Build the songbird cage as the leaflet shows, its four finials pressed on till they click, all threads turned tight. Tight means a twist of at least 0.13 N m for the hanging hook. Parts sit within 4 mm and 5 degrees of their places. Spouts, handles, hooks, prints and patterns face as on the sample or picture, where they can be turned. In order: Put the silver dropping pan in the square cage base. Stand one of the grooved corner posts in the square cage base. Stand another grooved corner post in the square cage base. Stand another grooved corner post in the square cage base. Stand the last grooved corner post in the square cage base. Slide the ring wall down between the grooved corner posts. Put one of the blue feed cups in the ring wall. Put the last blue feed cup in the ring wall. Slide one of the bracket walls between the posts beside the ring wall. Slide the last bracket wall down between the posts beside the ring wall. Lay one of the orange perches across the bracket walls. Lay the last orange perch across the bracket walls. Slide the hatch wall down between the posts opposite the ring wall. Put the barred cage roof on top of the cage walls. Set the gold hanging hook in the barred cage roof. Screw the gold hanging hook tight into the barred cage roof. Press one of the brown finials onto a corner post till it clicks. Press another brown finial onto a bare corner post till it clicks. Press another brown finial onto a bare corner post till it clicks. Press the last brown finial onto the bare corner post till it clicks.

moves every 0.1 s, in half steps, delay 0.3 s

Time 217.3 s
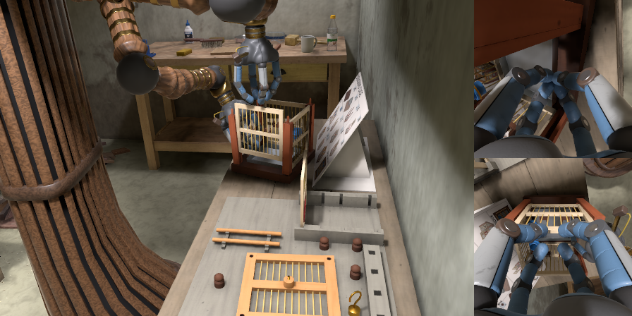C527 R510600554501600500476500597029t500475679i525500679m500524679r475500679e498517452 L505656585544586473412536470000t500511677i514502679m501491677r487500679e430567514

Li495501498
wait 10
Lm499503499
hold
hold
hold
hold
hold
hold
hold
R496516501
R496532501498500502500
R496540501
R496540501
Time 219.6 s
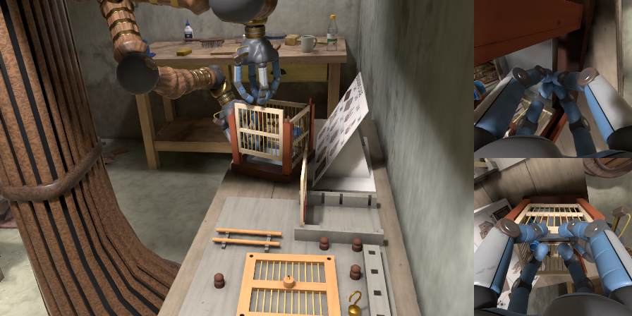C527 R510601554501600500476500597029t500475679i525500679m500524679r475500679e498518452 L505656585544586473412536470000t500511677i514502679m501491677r487500679e430567514

R496536501
R498528500e498512502
R498516500
Lm499502499
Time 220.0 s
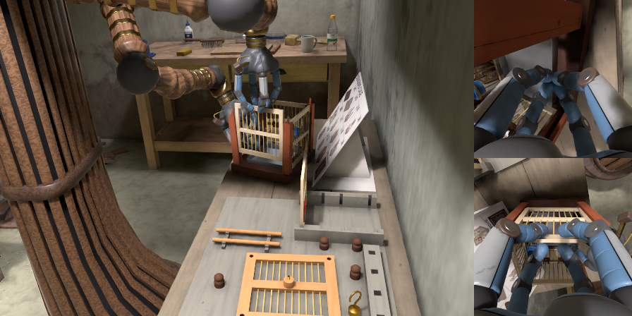C527 R510609554499600500476500597029t500475679i525500679m500524679r475500679e497523453 L505656585544586473412536470000t500511677i514502679m501491677r487500679e430567514

hold
hold
L498502500
L498508500
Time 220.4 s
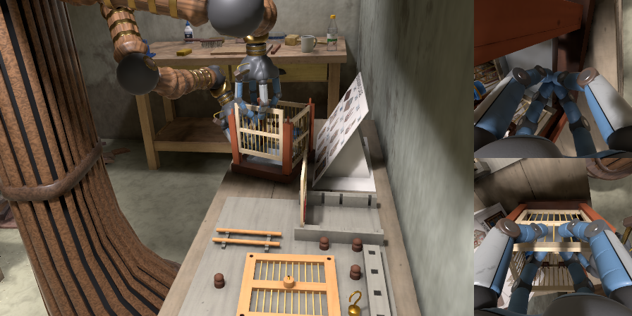C527 R510613554499600500476500597029t500475679i525500679m500524679r475500679e497524453 L505656585544586473412536470000t500511677i514502679m501491677r487500679e430567514

L498512500
L498518502502500500500
L500522502
L500526502
hold
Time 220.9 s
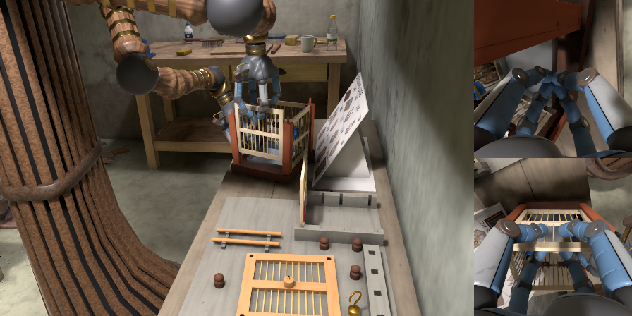C527 R510612554500600500476500597029t500475679i525500679m500524679r475500679e497524453 L504657585545585473412536470000t500511677i514501679m501491677r487500679e430567514

L502526502
Lt500499500
hold
hold
L502528502
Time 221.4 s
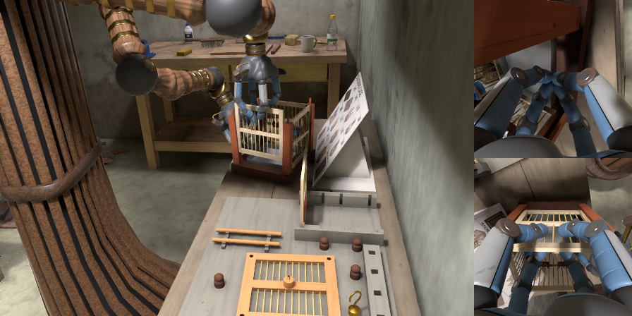C527 R510613554500600500476500597029t500475679i525500679m500524679r475500679e497524453 L504657585545585472412537469000t500510677i514500678m501491677r487500679e430568515

Rt500502500i498500500m500498500r502500500 L502530502
Rt500505500i495500500m500495500r504500500
Rt500505500r505500500
Rt500505500i495500500m500494500r505500500
Rt500505500i495500500m500494500r505500500
Rt500505500i495500500m500494500r505500500
Rt500505500i495500500m500494500r505500500
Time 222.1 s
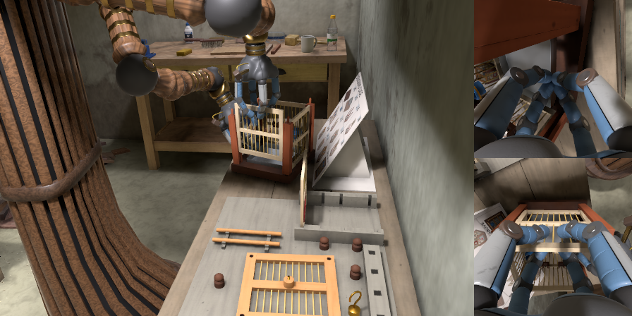C527 R510612553500600500476500597019t500481679i520500679m500520679r480500679e497524453 L504657585545585472412537469000t500510677i515500678m501492677r487500679e430568515

Rt500505500i495500500m500493499r505500500
Rt500505500i494500500m500493499r506500500
Rt500505500i494500500m500497499r506499500
Rt500500499i493500499m501499499r507499499 Lr505500497
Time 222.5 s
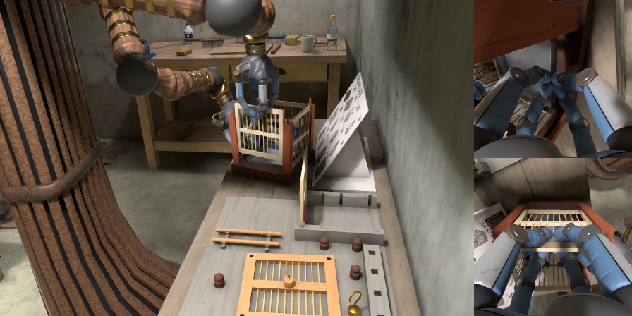C527 R510612554500600500476500597008t500486679i515500679m500514680r484500679e497524453 L504657585545585472412537469000t500510677i515500678m501492677r487500679e430568515

Rt500503499i496500498m501496498r505499498
Rt500513492i482500488m501480488r519499488
Rt500525484i466500474m501464474r535499473
Rt500530478i459499465m501458465r540499465 Lr505500498
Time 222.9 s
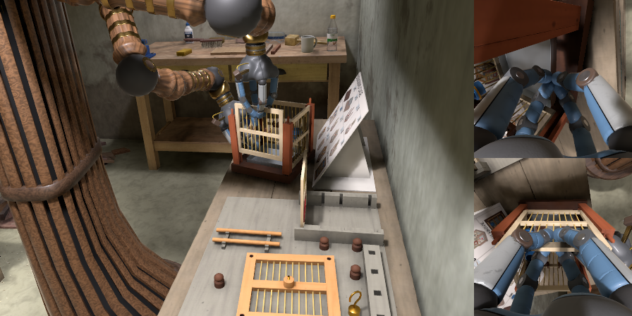C527 R510612554500600500476500597005t500488680i511500681m499513680r487501681e497524453 L504657585545585472412537469000t500510677i515500678m501492677r487500679e430568515

Rt500530477i460501465m502456462r542499462 Li495504498
Ri462502466
Ri461501465m502457463r542499464
Rr541499464
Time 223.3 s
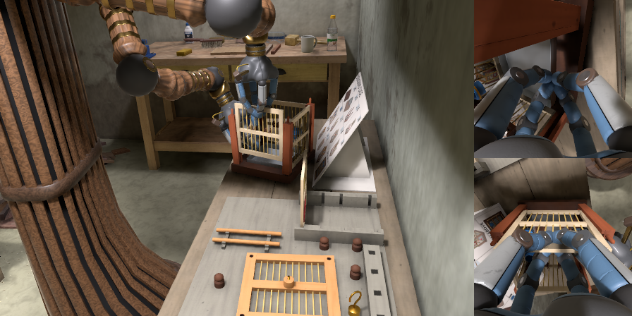C527 R510613554499600500477500597000t500493678i506499677m499509678r491501678e497524453 L504657585545585472412537469000t500511677i515500678m501492677r487500679e430568515

L502530500
Rm502458463
Ri461501464
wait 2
R500492502i461501465m502458464 Lt500498500
R500488502r541499465
R502484502 Li494503499
R502480502 Lt500499499
R500476502m502457462r542499463
R500472502
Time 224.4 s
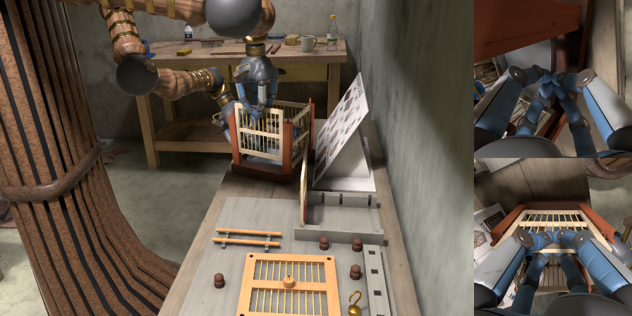C527 R510613554499600500477500597000t500493678i506499677m498509678r491501678e497524453 L504657585545585472412537469000t500510678i516500678m501492676r487500679e430568515

R500466502m502457462
R498464502
R498462500
R500460498
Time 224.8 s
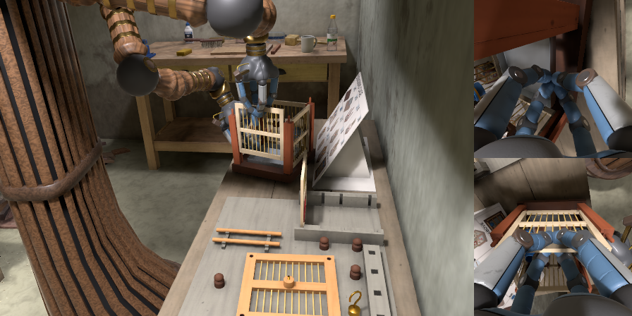C527 R510612554499600500477500597000t500493678i506499677m498509678r490502678e497524453 L505657585545584472412537469000t500510677i516499678m501492677r487500679e430568515

R498500500500500500500 Li492507498
R500506498
L499530504i489509497
R494492503m500459463
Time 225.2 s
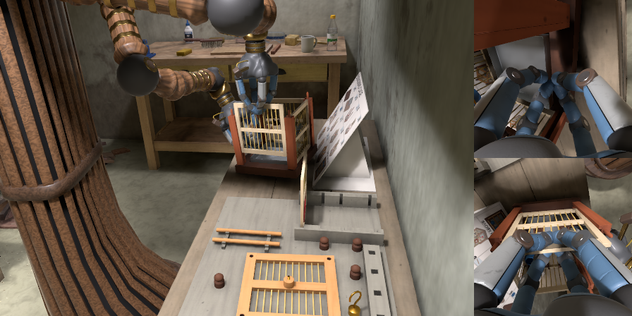C527 R510612554500600500477500597000t500492678i505500676m500507677r491506678e497524453 L505657584546584471412537469000t500510677i519494679m501492677r487500679e430568515

hold
Li488509497
hold
Lt500498499
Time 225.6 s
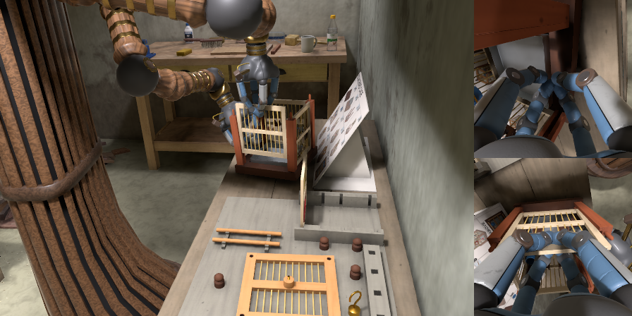C527 R510612554500600500478500597000t500493678i505500676m500507677r491506678e497525453 L505657584546584471412537470000t500510677i519493680m501492677r487500679e430568515

hold
hold
Li488509496
hold
hold
Li487509496
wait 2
Li487508496
hold
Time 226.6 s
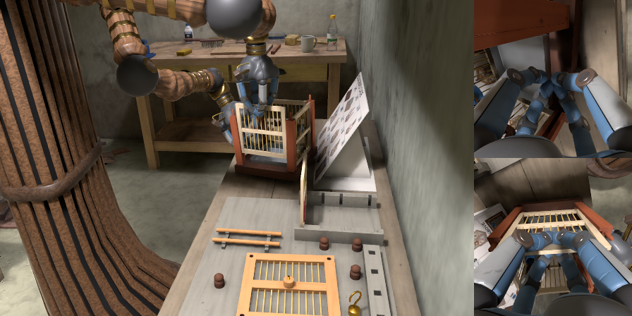C527 R510612554500600500478500597000t500493678i505500676m500507677r491506678e497525453 L504657584546584471412537470000t500510677i519493680m501492677r487500679e430568515

hold
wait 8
Lt500498500
hold
R496490503t500521485i472500478m500469476r532496476
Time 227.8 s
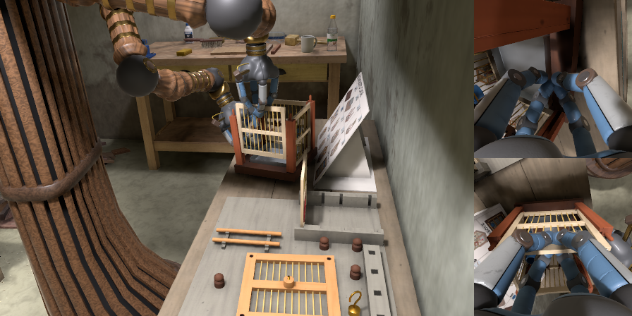C527 R510613553500600500478500597000t500493678i505500676m500507677r491506678e497525453 L504657584546584471412537470000t500510678i518493680m501492677r487500679e430568515

R498490502t500507496i491500494m500490494r510499494
R500492500500498500500t500499500i501500500m500501500r500500499
R502494500t500497500i504500500m501504500r498499499
R500496502t500493500i509500501m503508500r494497500
R498498502t500488500i514501501m505514499r491496499
R500500502t500488499i518501501m505516498r490497499 L501530504
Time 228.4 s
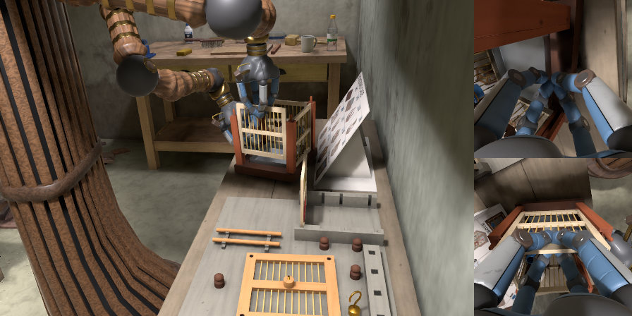C527 R511612553500600500477500597003t500488679i509499677m496511679r485505680e497525452 L504657584546584471412537470000t500509678i518493681m501492677r487500679e430568515

R504502501t500492500i512500501m503514499r492498500 Lt500499499
R504504501i506500501m500506501r496499500
Rm499499501 Lm499502499
R502502502m498497501 L501530506r504502497
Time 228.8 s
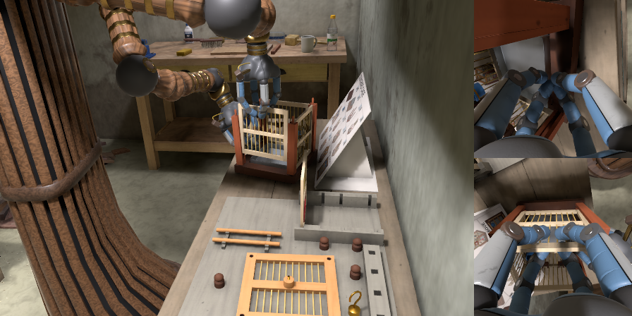C527 R511612553500600500477500597029t500476679i523500678m501525677r477501678e497525452 L504658584546584471412538470000t500509678i518492681m501491677r487499679e429568515

Ri499500500m499497500
hold
Rm500499500 Lr504501498
hold
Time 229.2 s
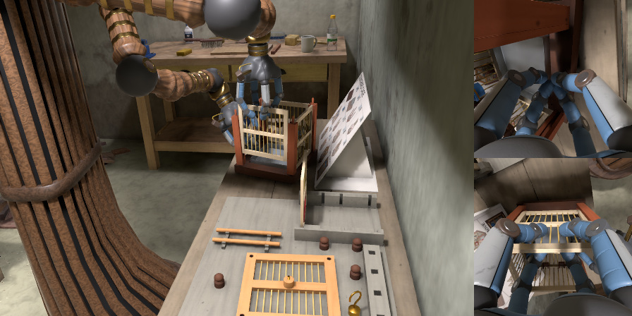C527 R512613552500600500477500597033t500475679i526500679m500527679r475501679e497525452 L504658584546584471412538470000t500510678i518492681m501491677r487499679e429569515

hold
hold
R501500504
R501502506
R501502506
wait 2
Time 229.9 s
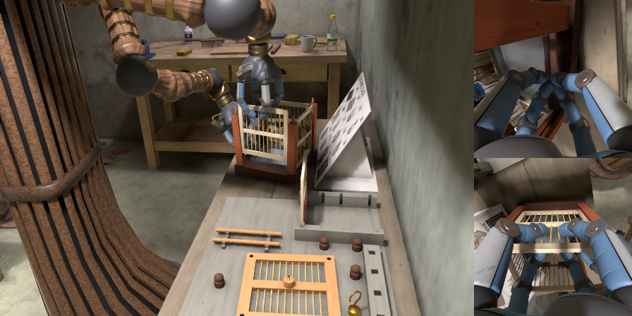C527 R512613553500600500477500597032t500475679i526500679m500526679r475501679e497525452 L504658584546584471412538470000t500510678i518492681m501491677r487499679e430569515

R486498511
R471498520500498500500e505496513
R460498528500496500500
R458496528500496500500
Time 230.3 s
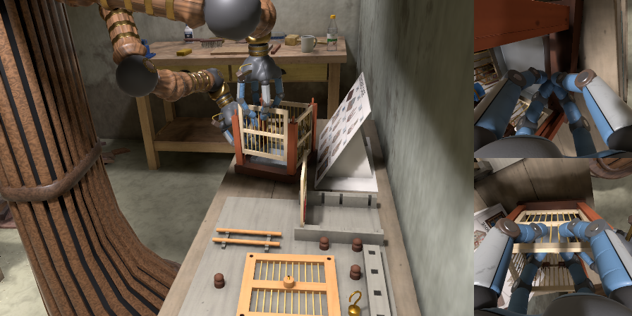C527 R511613553500600500477500597032t500475679i526500679m500526679r475500679e497525453 L504658584546584471412538470000t500510678i518492681m501491677r487500679e430569515

R464496525500496500500
R471498520
R484500511
R497500505
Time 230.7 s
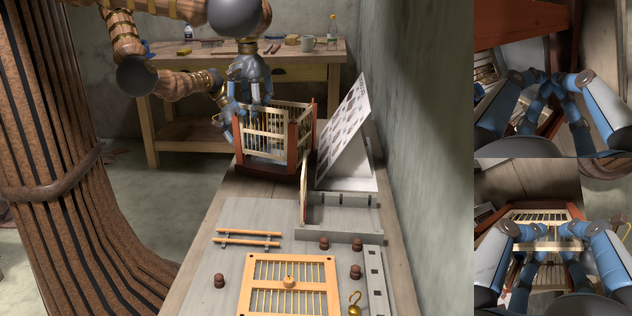C527 R501612559500600500474500596032t500475679i526500679m500526679r475500679e498525457 L504658584546584471412538470000t500510678i519492681m501491677r487499679e430569515

hold
hold
hold
L499532506
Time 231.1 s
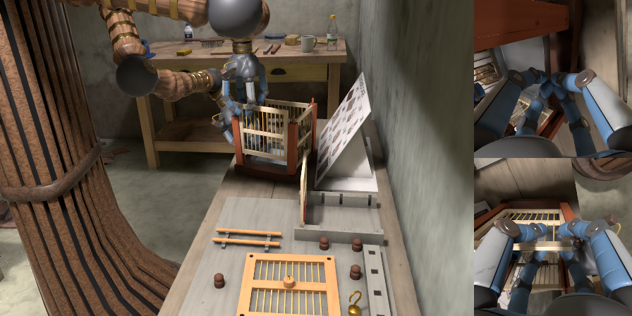C527 R500612559500600500474500596032t500475679i526500679m500526679r475500679e498526457 L504658584546584471412538470000t500510678i519492681m501491677r487500679e430569515

L497534507
L498536509
L498536509
hold
hold
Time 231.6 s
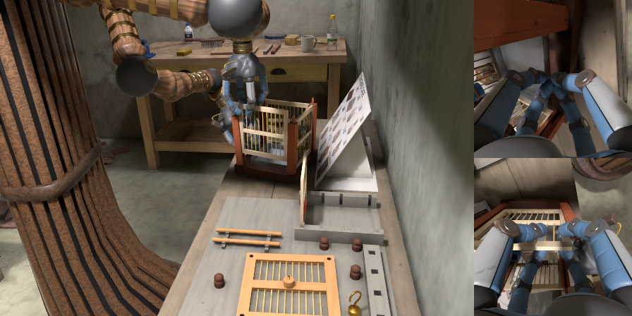C527 R500612559500600500474500596032t500475679i526500679m500526679r475500679e498526457 L504658584546584471413538470000t500509677i519491681m501491677r487499679e429569515

Lm499501499
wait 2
Rt500505500i495500500m500496500r504500500 L499536506
hold
Rt500506500i495500500m500495500r505500500
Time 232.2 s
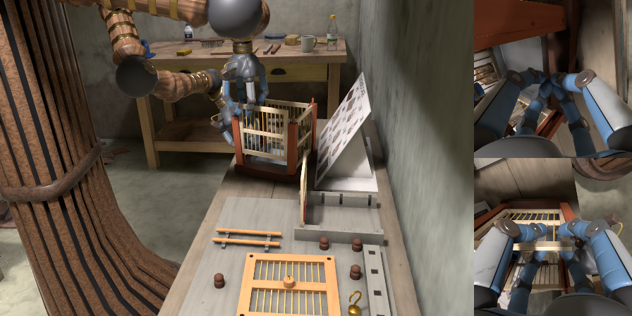C527 R500612559500600500474500596032t500475679i526500679m500526679r475500679e498526457 L504658585547583470413538470000t500509677i520490681m502491677r488498678e429569515

Rt500506500i495500500m500495500r505499500
Rt500506500i495500500m500495500r505499500 Lm499502499
Rt500506500i495500500m500495500r505500500 L501536506r502503499
Rt500506500i495500500m500495500r505500500
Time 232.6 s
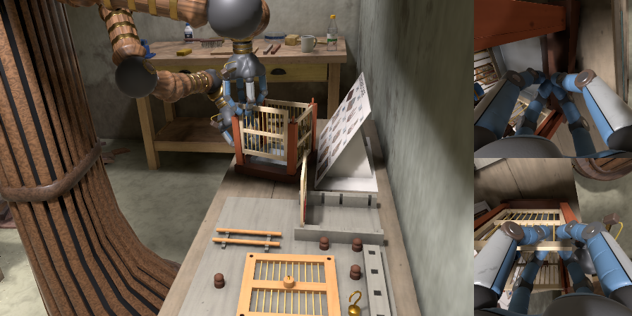C527 R500612559500600500474500596019t500482679i520500679m500521679r480500679e498526457 L503658585547583470413539470000t500509677i520489681m502490677r488498678e429570515

Rt500506500i494500500m500500499r505500500 Lt500489493i469512484m499518488r519503488
Rt500500499i494500499 Lt500478484i454511469m498534474r535503473
Ri494500499r500500499 Lt500472479i446512458m498540465r543502463
Rt500499499i493500499m501501500 Li448512459m497538467r542502464
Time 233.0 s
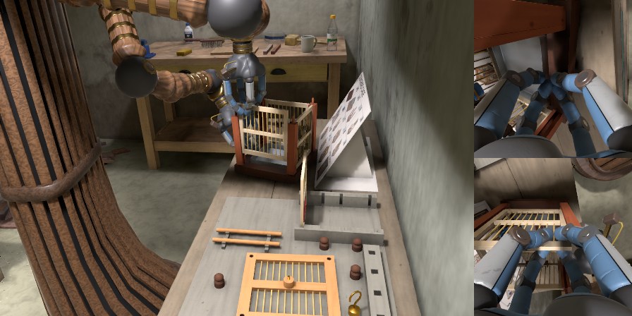C527 R500612559500600500474500596009t500488680i514500680m499517679r485501680e498526457 L503658584547583470413538470000t500508676i519488681m503493676r489499678e429570515

Rt500501499i495500499r502499499
Rt500513493i482500488m501484491r520499489 L501536514i450512460
Rt500524484i467500473m501468478r535499475 Lm497538467r542502464
Rt500525483i465500471m501468477r535498473 Lt500474479m497537467
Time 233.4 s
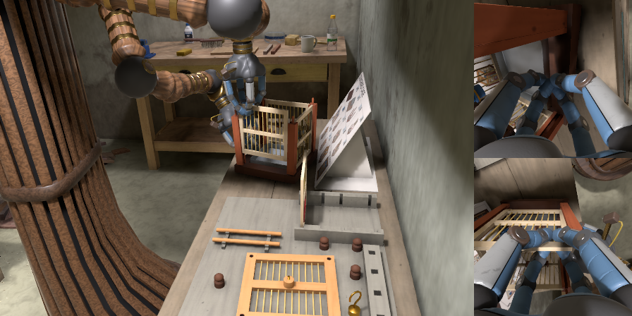C527 R500612559500600500474500596012t500486679i511500680m499518678r484501679e498526457 L504658584547583470413539470000t500507676i517488680m503495675r490498677e429569515

Rt500521485i468498474m503475482r530496478 Lt500479484i456512468m497531475r535501472
Rt500522484i466500472m504473480r533496474 Lt500484489i463512476m497524482r528500480
Rt500524482i463501467m504470476r536496470 Lt500491493i471512483m497515489r520500487
Rt500526480i461501465m505468474r538496468 Lt500497497i479512490m497507495r511500493
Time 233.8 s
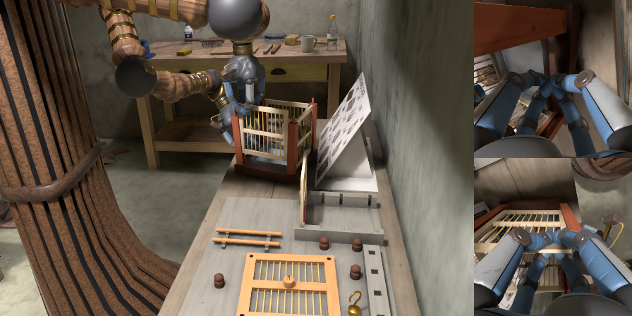C527 R500613559500600500474500597000t500493676i507500677m497510674r491503676e498526458 L504658584547583470413539470000t500508676i517488680m503495675r490498677e429570515

Rr538495468 Lt500503500i488512496m497497501r502500499
R501490504 Li488512496r501500499
Lt500496498i480512491m497505497r510500495
Ri461502465m506469475r537495469 Lt500484490i462512477m497523484r527501481
Lt500473481i448512460m497536469r541501466
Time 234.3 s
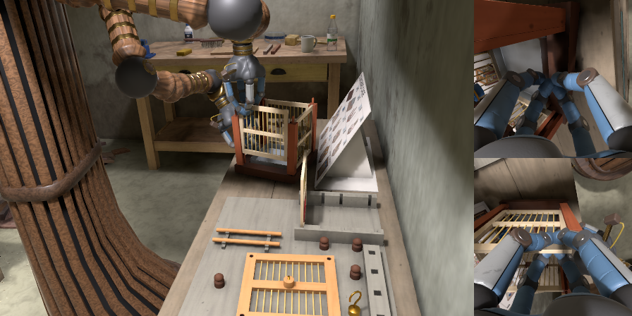C527 R500613560500600500474499597000t500493676i507500677m497510674r491503676e497526458 L503658585547583470413538470000t500511676i520488681m504493676r489498678e429570516

R501488504 Lt500473480i447512459m496537468r542501464
R501486504i461500465m503467472r538497467 L500536512t500473480
R501484504
R500480502
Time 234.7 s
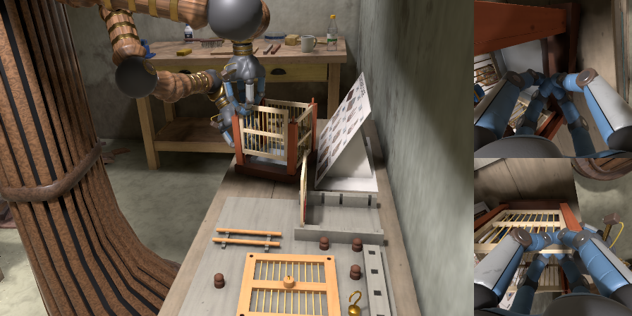C527 R500613559499600501474499597000t500493676i507500677m497510674r491503676e497526457 L504658584547583470413538470000t500508676i518488680m505497674r492498677e429570515

R500478502 Lt500473480i453516462m495535470
L500536508t500472480
Lt500477484i459516470m495529477r535503472
L498536509t500483489i466516478m495521484r527503480
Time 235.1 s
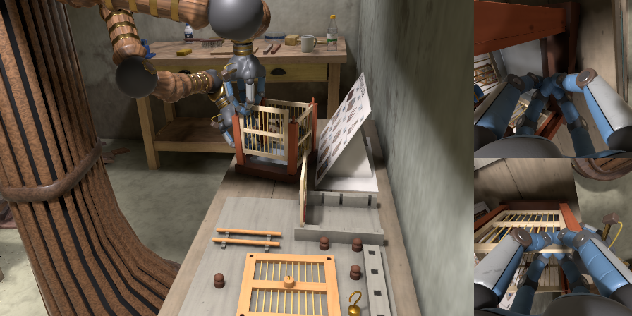C527 R500613560499600500474499597000t500493676i507501677m496510674r491503676e498526458 L504658584547584471413538470000t500509676i514484678m505498673r492497677e429569515

Lt500489493i474516485m496513491r519503487
R498476502 Lt500496497i482516492m496505497r511503493
R498472502 Lt500502501i491516497m496495502r502504499
R498468502 Lt500498500i486516495m496501500r507503496
R498466502 Lt500486492i469517481m496518488r525503483
R498464502 Lt500477484i453514463m496533473r538504469
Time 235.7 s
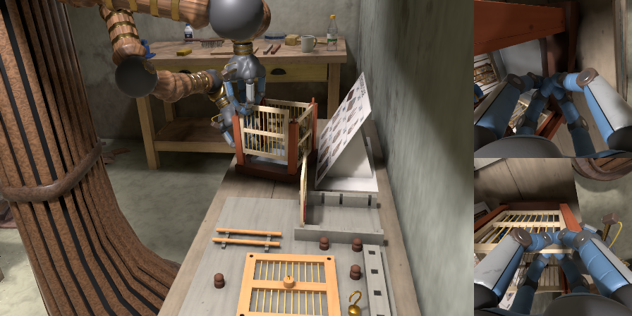C527 R500613560499600500474500597000t500493676i507501677m496510675r491503676e498526458 L504658585547584472413538470000t500509675i515483679m505497674r490497677e429569515

R498460500 Lt500475482i450514459m496536469r541505465
R498458500
R498458498 Lm495536470
R497454496t500524481m505465470r540495465 Lt500475483
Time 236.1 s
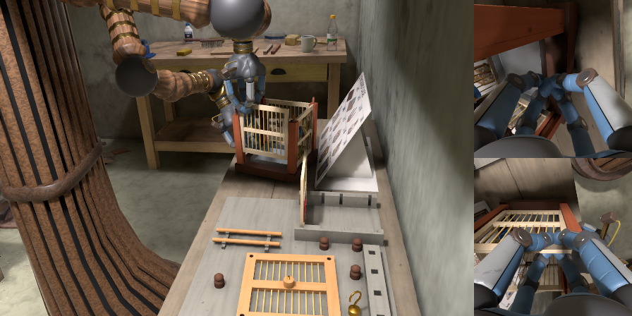C527 R501612560499600500474500596000t500494676i506503677m495511675r490505677e498526458 L504659585545585472412537469000t500507674i516485680m505496673r492496676e429568514

R498500498
Ri461496465
Rm505466471 Lt500474482m495537470r541504465
hold
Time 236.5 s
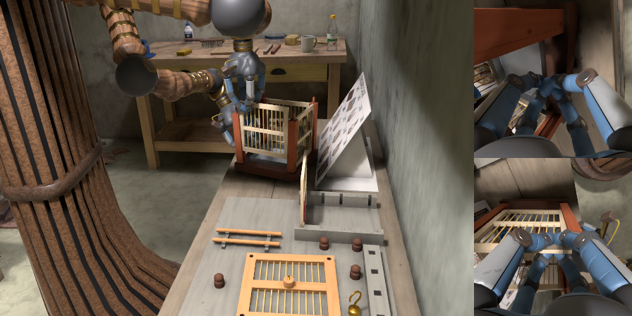C527 R500612560499600499473500596000t500494675i506502677m495511675r490504677e498526458 L504659585545585473412537470000t500507675i515485680m505497674r492496677e429568514

Lm495537469
hold
R500486500t500516489i473499480m504477483r528498480 Lt500475482i452513461m496535470r539504466
R500490500t500504498i493500496m501494497r507500496 Lt500487491i465512474m496520484r524504480
R500494500t500499500i501500500m500501500r499500500 Lt500507500i490512491m496494499r498504496
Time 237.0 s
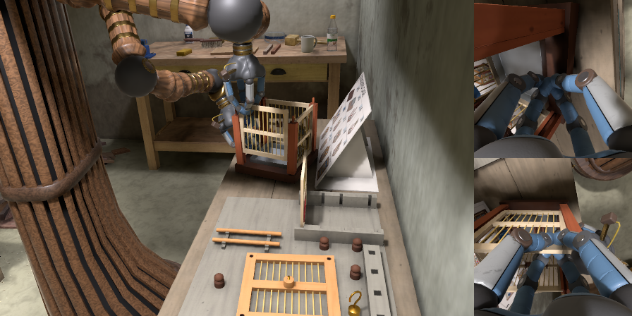C527 R500613560500600501474499596000t500494675i506502676m495510675r490503677e497527458 L504659585545585473412537470000t500507675i516485680m505497674r492496677e429569515

R502498500t500499499 Lt500518504i508512498m496479504r483504501
R500502502t500497499i502500499m501502499r499499499 L499528506t500521506i509512500m496479506r483504503
Rt500498499i502499499m500501499r499499499 L497518507t500524509i508512501r482504506
Rt500492501i509499500m502507501r494498500 L493510507t500526511i506512502m497489505r480505509
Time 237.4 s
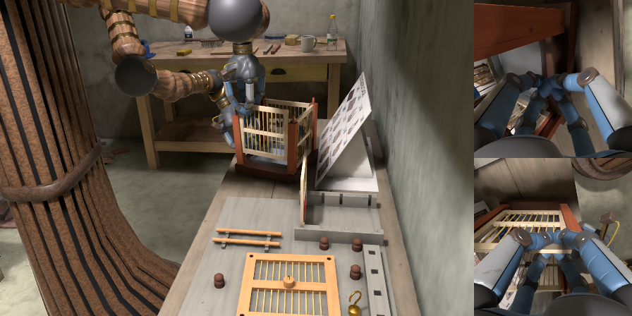C527 R501612560500600501474499596003t500491677i509502678m495514676r487504679e497527457 L504660585545585473412537470000t500508671i519486678m505494671r490495673e429569515

Rt500487502i514499501m503512502r490498500 L493504503t500527512i504511502m498489505r479506509
Rt500488502i512499501m503510502r490498500 L492500501t500528512i501509500m499489504r478506509
Ri508499502m503506502r493499501 L492496501t500527511i499510499m500490504r478506508
R498492500t500497501i504499501m502501501r496499501 L489492504t500524509
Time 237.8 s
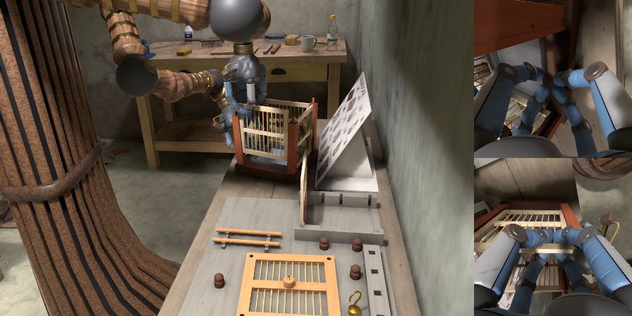C527 R501613560500600500474500596023t500480678i520501678m498523677r480501678e497527457 L504658586545585474412537470022t500518674i529498680m499477678r481498675e429568514

R498474500 L485486507t500503502i491499496m501510496r503501499
R500458500498496500500e506474501 L483480509t500487495i480495491m501523489r521499491
R506452497498486502500e508464499 L485474507t500471486i470495482m501533480r536498480
R513456493498476502500 L483470509t500475486i472498482m500529481r532499480
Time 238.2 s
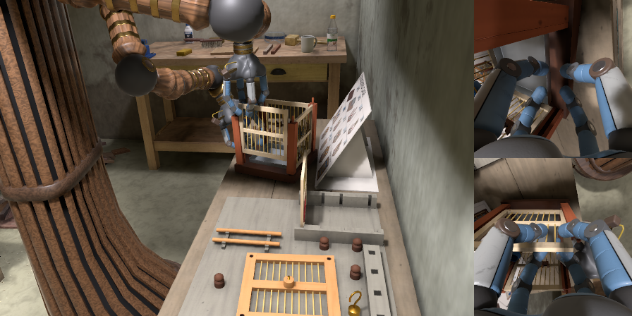C527 R501610560500600500474500596031t500475679i525500679m500526679r475500679e498526457 L503655586544586474412536470043t500535681i526505678m499472680r469502680e429568514

R519470490499470504500 L483470507t500509505i515499508m500484508r486499507
R521484490499466504500 L483470507t500512507
R525492493499466506500 L485474507
R530498496497466505500 L487478508i507499503r493500503
